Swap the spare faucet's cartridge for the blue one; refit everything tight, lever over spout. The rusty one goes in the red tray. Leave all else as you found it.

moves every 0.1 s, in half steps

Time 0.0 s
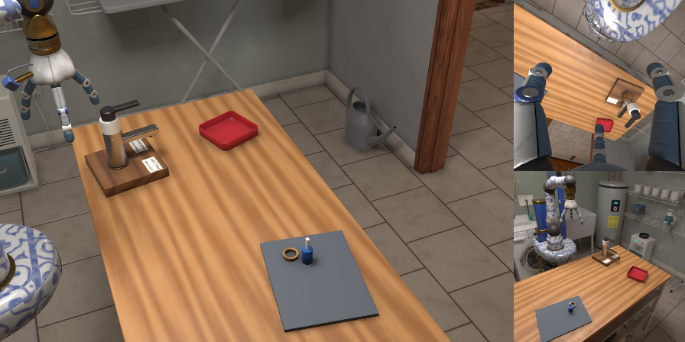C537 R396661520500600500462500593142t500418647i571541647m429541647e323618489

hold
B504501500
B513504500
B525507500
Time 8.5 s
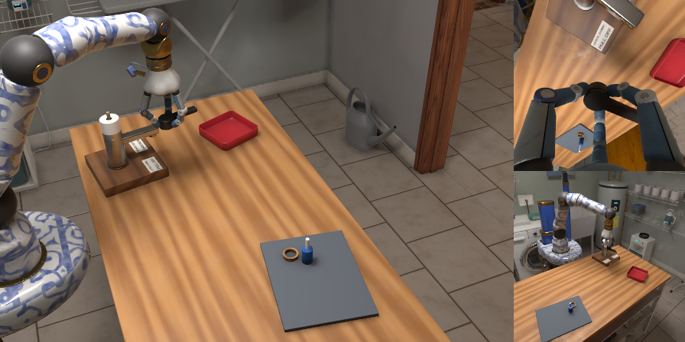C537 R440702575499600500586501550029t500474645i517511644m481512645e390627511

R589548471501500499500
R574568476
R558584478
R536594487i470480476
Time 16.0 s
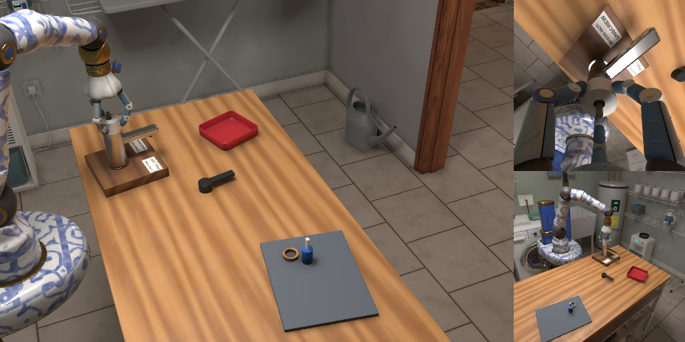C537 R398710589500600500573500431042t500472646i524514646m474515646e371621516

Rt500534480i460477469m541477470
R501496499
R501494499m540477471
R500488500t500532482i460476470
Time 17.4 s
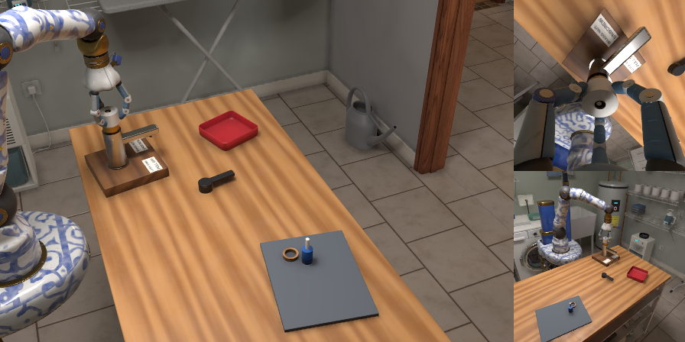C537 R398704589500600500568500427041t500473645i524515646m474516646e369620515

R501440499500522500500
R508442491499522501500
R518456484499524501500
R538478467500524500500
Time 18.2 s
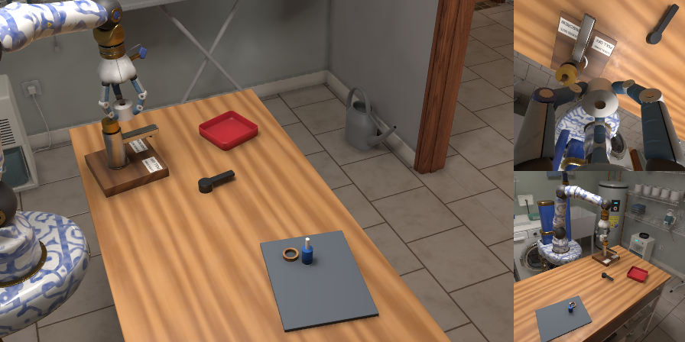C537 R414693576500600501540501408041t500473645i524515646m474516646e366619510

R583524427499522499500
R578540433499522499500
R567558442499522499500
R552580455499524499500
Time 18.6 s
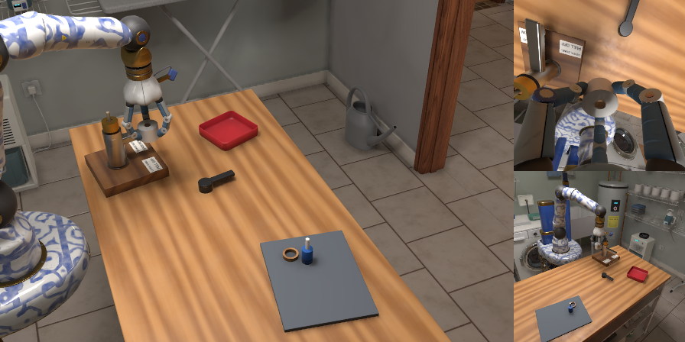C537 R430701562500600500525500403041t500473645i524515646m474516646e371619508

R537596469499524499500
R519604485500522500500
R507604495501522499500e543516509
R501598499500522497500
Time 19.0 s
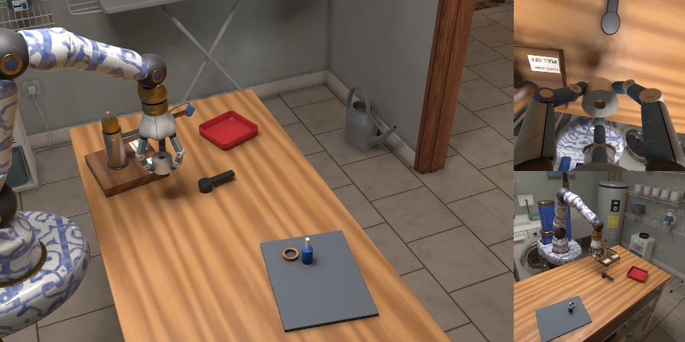C537 R435723558499600500508500400041t500473645i524515646m474516646e380622511

R499586499500524497500
R499574501501524499500
R499564501500522500500t500532483i460476469m540476470
R500552500500512500500
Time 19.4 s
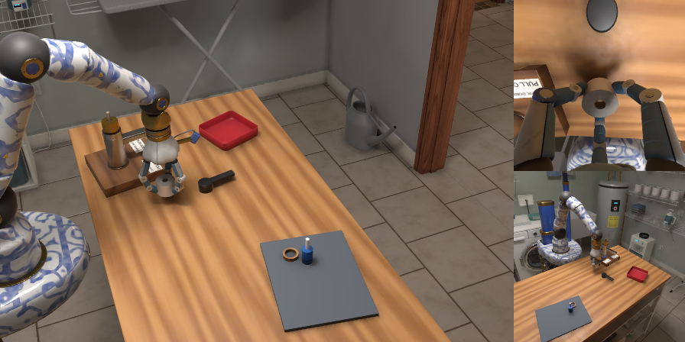C537 R435739558500600500491500400041t500473645i524515646m474515646e387626514

R500542500
R500528500
R500520500t500525488i468481479m533481480
Rt500509497i488493495m512493495
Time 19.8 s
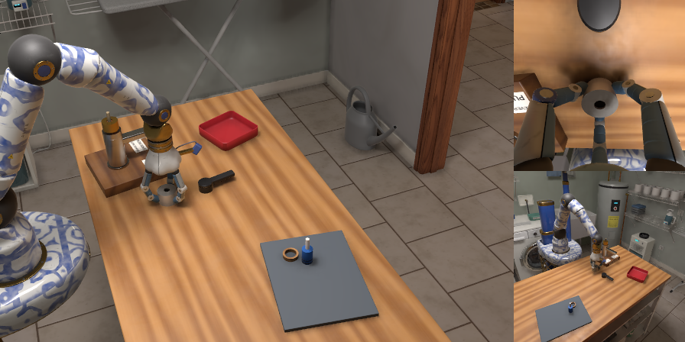C537 R435746558500600500490500401041t500473645i524515646m474515646e390628516

Rt500499500i500500501m500500501
Rt500499500i501501500m499501500
Rt500499500i501501500m499501500
Rt500498500i501501500m499501500
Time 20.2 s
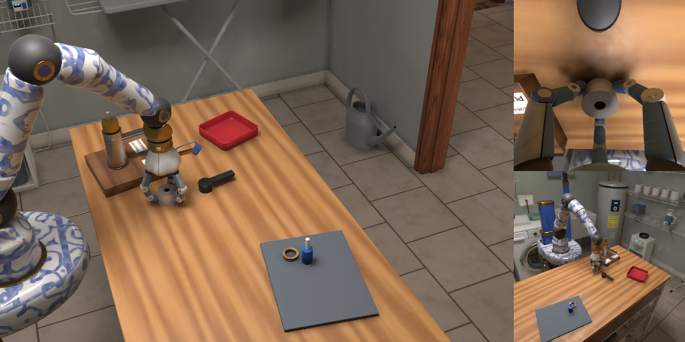C537 R435746558500600500490500401046t500470646i526516646m472517646e390628516

Rt500495500i505502500m496502500
Rt500493500i506503500m495502500
Ri505502500m496501500
Rt500497501m499500500
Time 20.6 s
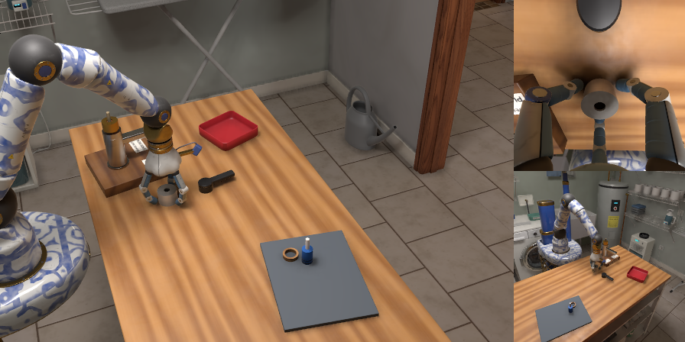C537 R435746558500600500490500401057t500464646i531519646m468519646e391628516

hold
hold
R500488500
R500472500t500501500i500499500
R499448499
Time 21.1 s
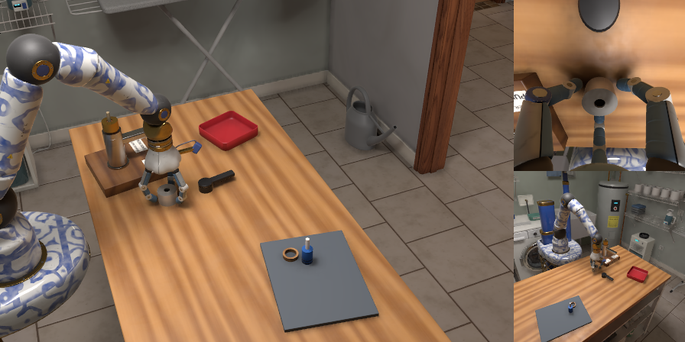C537 R435744558500600500490500401058t500463647i532519646m468518646e389627516

R497428500
R496410502i499500500
R493398507
R486394512
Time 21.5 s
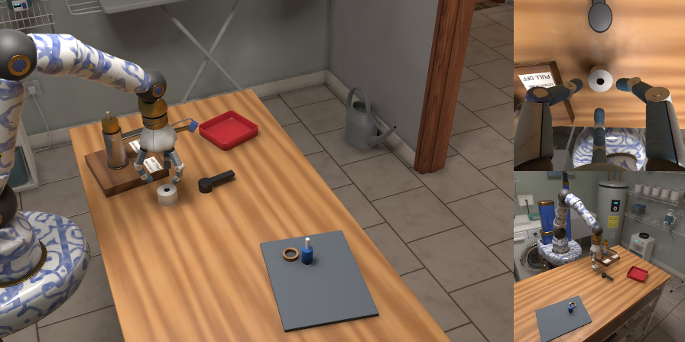C537 R434726558500600500490500401057t500464647i532518646m468518646e380623512

R477396519
R466404528
R458410537
R445424548
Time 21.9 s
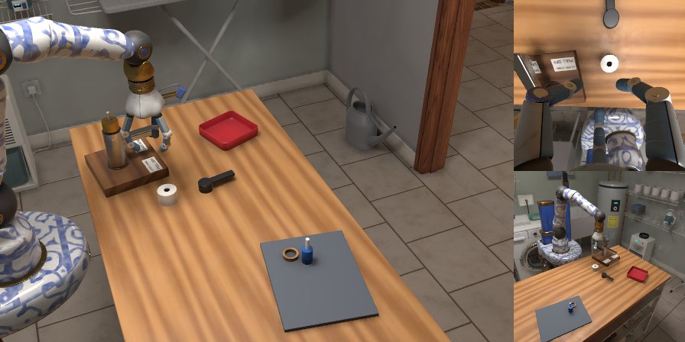C537 R428706564500600500490500401057t500464647i531518646m468518646e370619509

R434440557
R428462564
R424476566
R425490564
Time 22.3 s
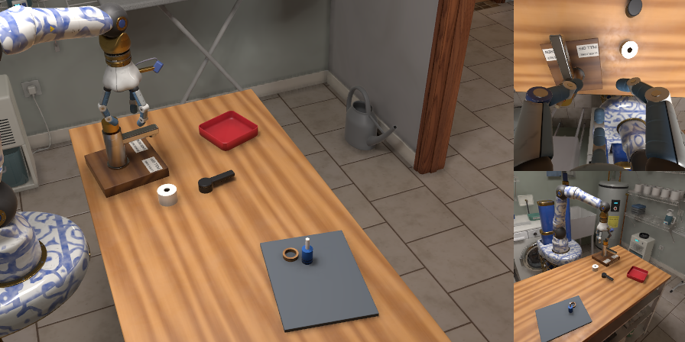C537 R413696576500600500490500401057t500464647i531518646m468518646e366619510

R430498561
R443504551
R455504540
R467502527
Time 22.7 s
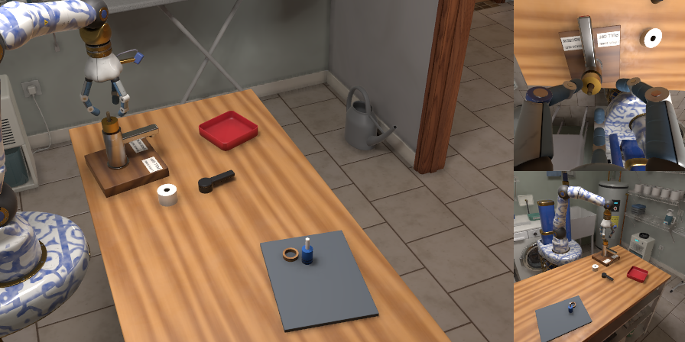C537 R401696587500600500490500401057t500464647i531518646m468518646e366619514

R481502518
R492500509
hold
hold
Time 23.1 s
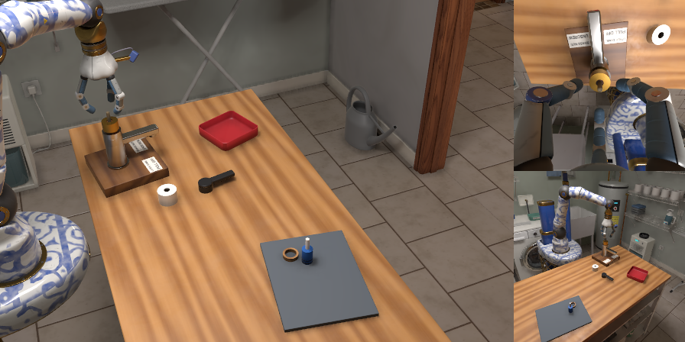C537 R398696589500600500490500401057t500464647i531518646m468518646e366620515

hold
R499510499t500501500
R499522499t500506498i493496498m507496498
R500536500t500502500i499499500m501499500
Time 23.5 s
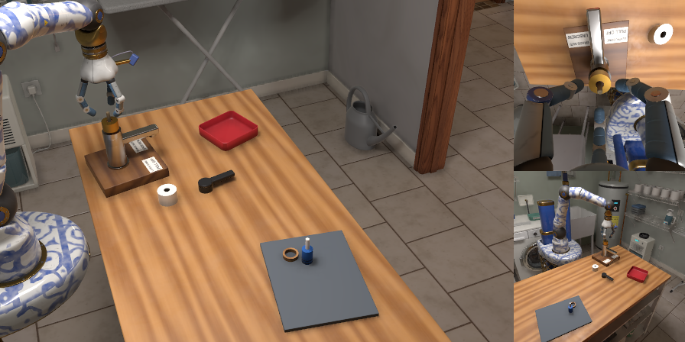C537 R398699589500600500490500401051t500467646i529517646m471517646e366620515

R501544499t500504499i495497499m505497499
R501542499t500510497i488493496m512493496
R500536500t500501500i498499500m502499500
R500528500t500497502i504502502m497502502
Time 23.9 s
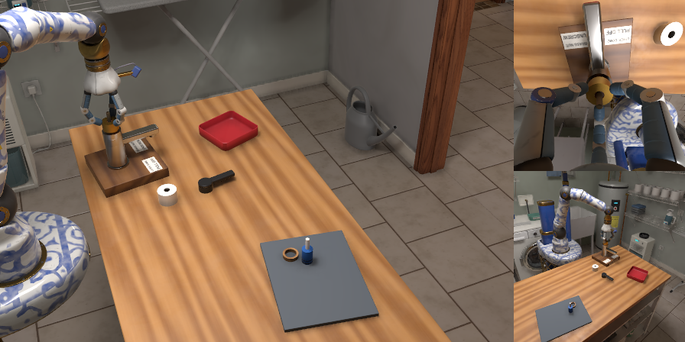C537 R398707589500600500490500401040t500472645i524514645m476514644e368620517

R500520500t500493502m493504503
R500512500t500505499i494496499m506497499
Rt500515495i482489493m518490493
Rt500501500i499499500m501500500
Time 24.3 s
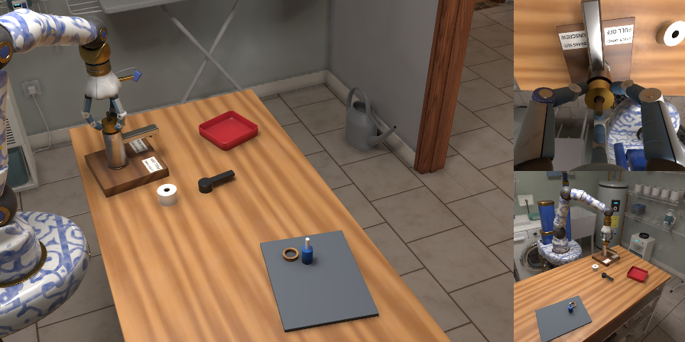C537 R398710589500600500490500401040t500472645i524514646m476514646e369621517

Rt500499501i499500500m500500501
Rt500506499i490494497m510495497
Rt500515495i480489491m520489491
Rt500518493i477487488m523487488
Rt500516493i478487488
R500498500500492500500
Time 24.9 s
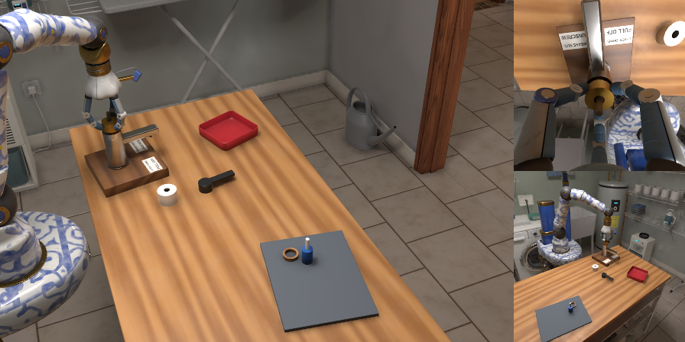C537 R398710589500600500490500401036t500474646i522513646m477513646e369621517

R500498500500478500500
R500498500500474500500
hold
hold
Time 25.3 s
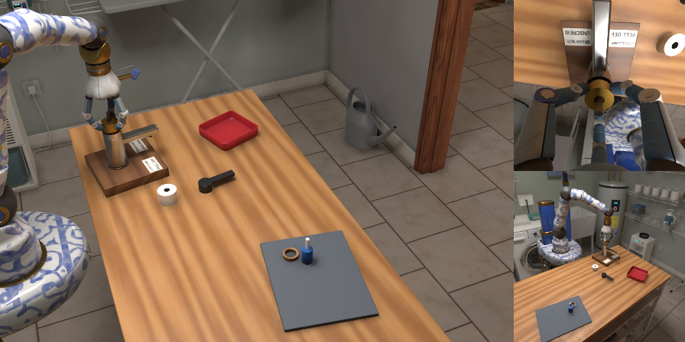C537 R398710589500600500503500400036t500474645i522513646m477513646e369621517

hold
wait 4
R500498500500454500500i480487489m521489489e510500495
R499498501500408500500t500514494i480488490m521489490
R500498500500388500500i481488490m520490490
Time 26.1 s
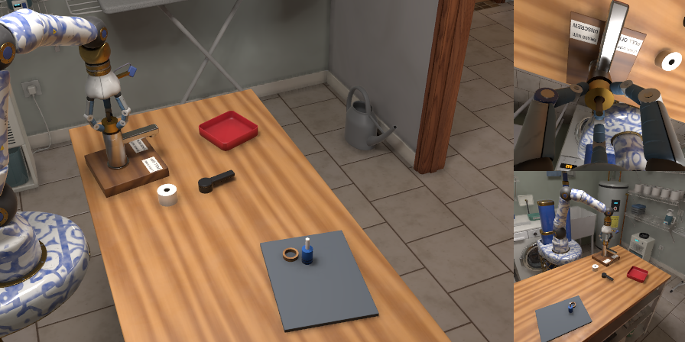C537 R398710589500600500533500406036t500474645i522513646m477513646e370621516

R500498500500388500500t500513494
R500498500500386500500m519490491
R500498500500386500500t500513495i481489491
R499498499500386500500
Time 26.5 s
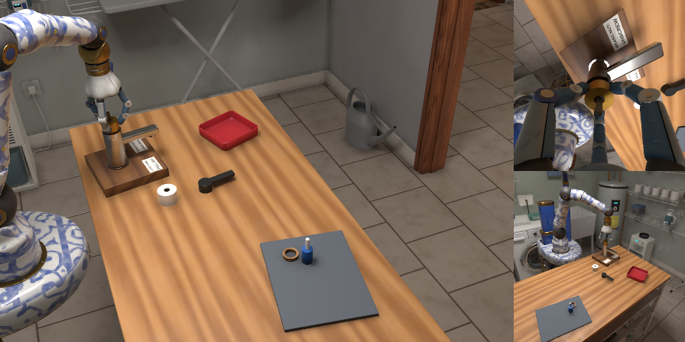C537 R398710589500600500591500459036t500474645i522513646m477513646e371621516

R499498499499386501500
R499498499499386501500e517504494
R500498500499388501500
R500498497500388500500
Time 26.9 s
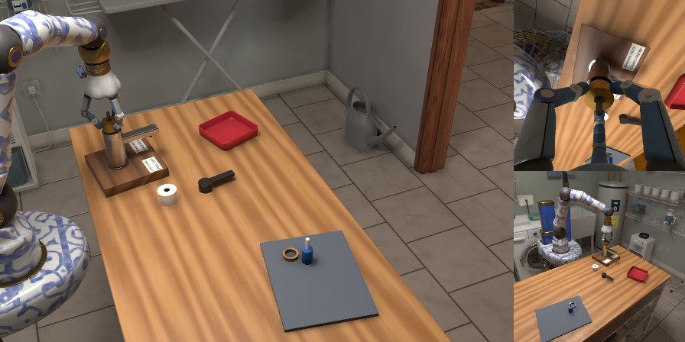C537 R398710589500600500592500538036t500474646i522513646m477513646e374621515

R500498497500386500500
R500498497499386501500
R501500499499386501500
R501500499499386501500e527506492
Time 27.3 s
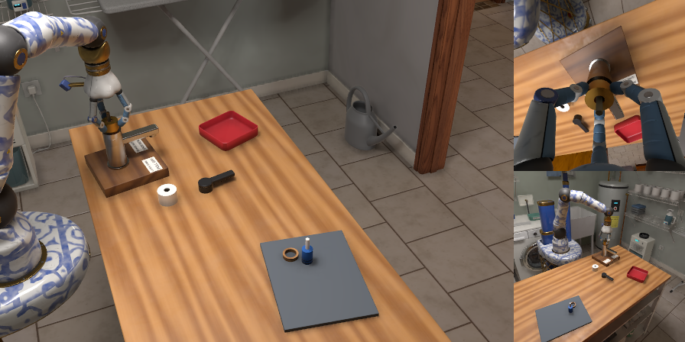C537 R398710589500600500536500593036t500474646i522513646m477513645e377622514

R501500499499386501500
R501500499499388501500
R501500499500388500500
R501500499500386500500e536512490
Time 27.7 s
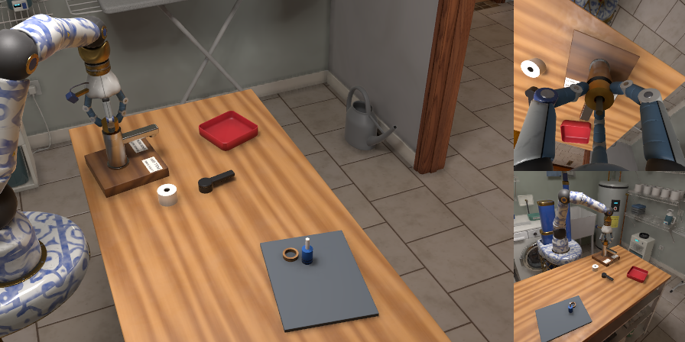C537 R398709589500600500457500590036t500474646i522513646m477513645e382623512

R501500499499386501500
R501500499499386501500
R501500499500388500500
R501500499500388500500e552528491
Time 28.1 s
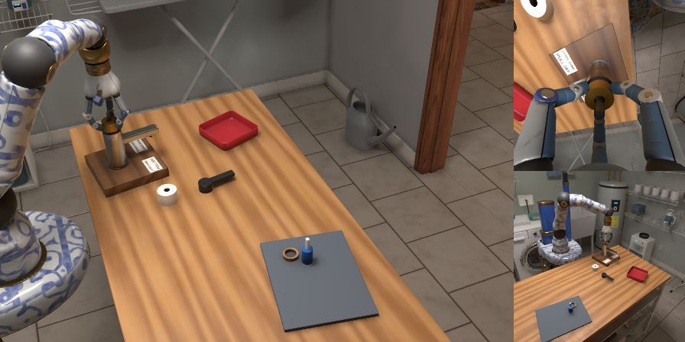C537 R398709589500600500405500530036t500474645i522513646m477513646e391627510

R503500500499386501500
R503500500499386501500
R501500499500386500500
R501500499500388500500
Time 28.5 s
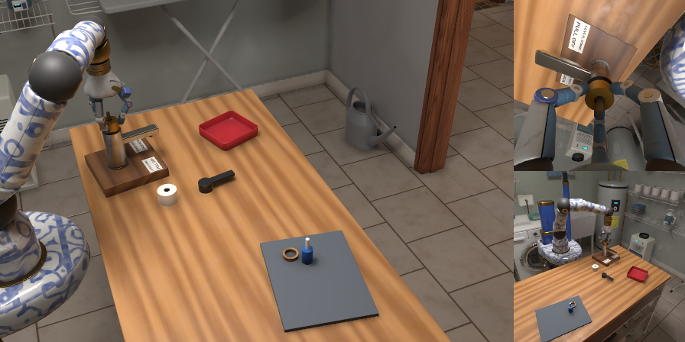C537 R398709589500600500413500452036t500474646i522513646m477513646e402634508

R501500501500394500500
R501500501500432500500
R500500500500474500500
hold
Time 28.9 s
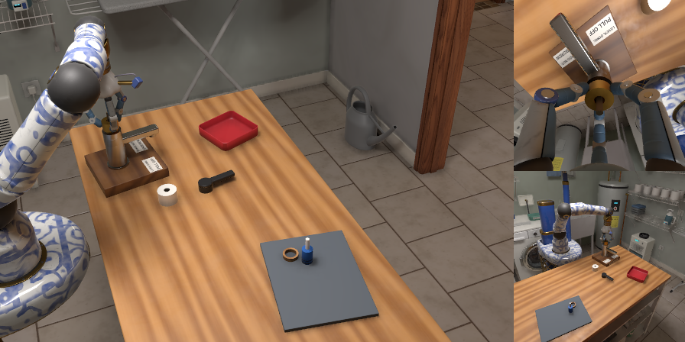C537 R398709589500600501447501415036t500474646i522514646m477513646e409639508

hold
Rt500506498i491494496m510495496
Rt500500501i499500500m501500500
Rt500499500i501501500m499500500
Rt500499500i501501500m499501500
Rt500498499i501501500m499501500
Rt500497500i502501500m498501500
Rt500496500i503502500m497502500
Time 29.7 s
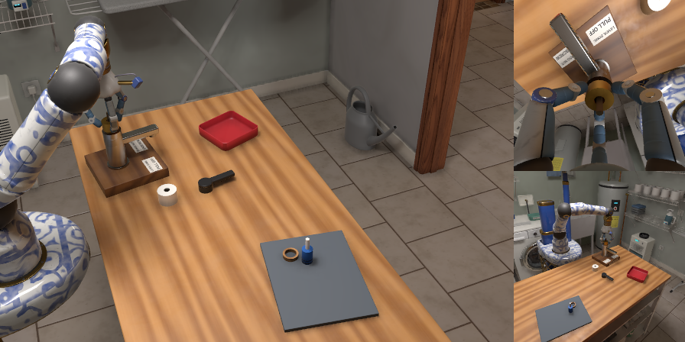C537 R398709589500600500446500416042t500471646i524515646m474515646e409639508

Rt500498500i502501500
Rt500498500i503501500
Rt500498500i503501500
R500500500500524500500
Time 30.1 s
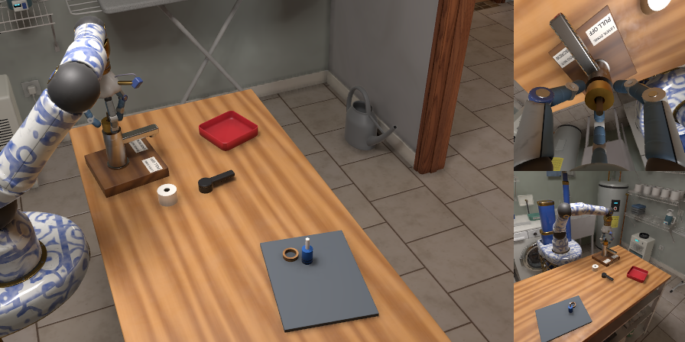C537 R398709589500600500445500416049t500468646i528517646m472516646e409639508

R500500500500568500500
R500498500500602500500m499500500
R500498500500614500500t500499501e451464504
R500500500499616499500
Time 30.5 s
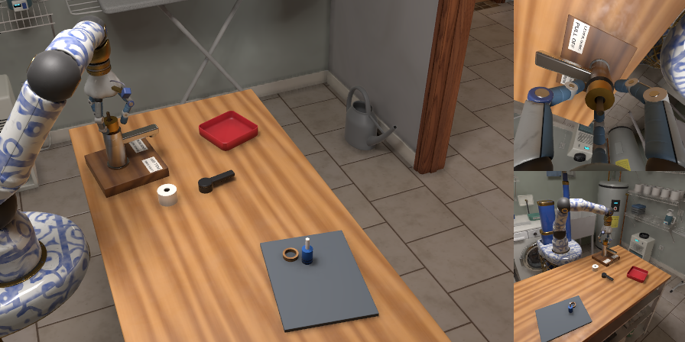C537 R398709589500600500404500472051t500466646i529517646m471516646e401633508

R500500500500616497500
R500498500501616499500
R499498499501616499500
R500498500500616500500e459480509
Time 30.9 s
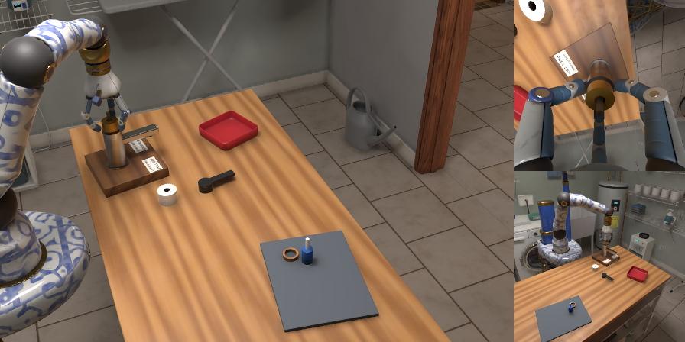C537 R398709589500600500415500553051t500466647i529517646m471516646e389626510

R500498500500614500500
R501500499501616499500
R500500500501616499500
R499498501500616500500
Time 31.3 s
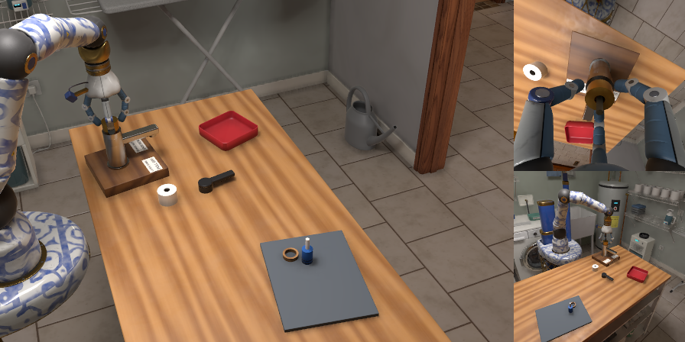C537 R398709589500600500482500598051t500466647i529517646m471516646e381623512

R500498500500616500500
R500500500501616499500
R499500499501614499500
R500498500500614500500
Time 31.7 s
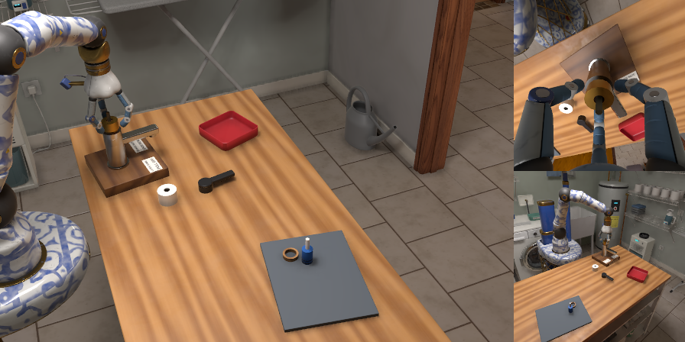C537 R398709589500600500560500580051t500466647i529517646m471516646e376621514

R501498499500616500500
R500500500500616500500
R499500499500616500500
R500500500500616500500
